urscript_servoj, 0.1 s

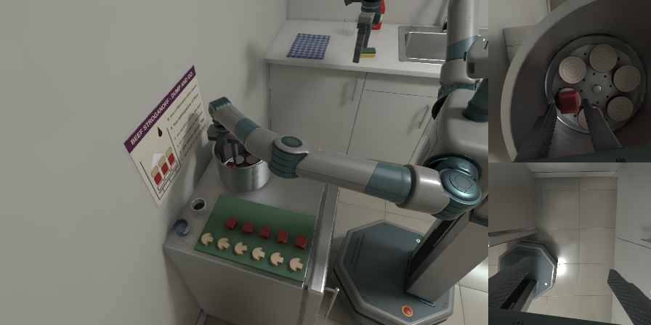R joints -15 131 39 109 -47 92 -140, 450 -355 342, 0 0 -100, 0 -100 0, 128. L joints 101 18 -108 49 -73 86 -48, 795 207 84, 0 0 -100, -98 -22 0, 43. Torso joints 621. Base. Camera 283 869 939, 38 -57 -73, -88 -48 -9
servoj([-0.2622, 2.2837, 0.6881, 1.8994, -0.8194, 1.6140, -2.4477]) # right
rq_move(0) # right
servoj([1.7683, 0.3155, -1.8872, 0.8617, -1.2657, 1.5030, -0.8447]) # left
rq_move(169) # left
set_torso([0.621])
set_base([0.000, 0.000, 0.0000])

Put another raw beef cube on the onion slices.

servoj([1.8446, 0.3045, -1.8643, 0.8339, -1.2416, 1.5956, -0.8564]) # left
set_base([0.000, 0.000, -0.0004])
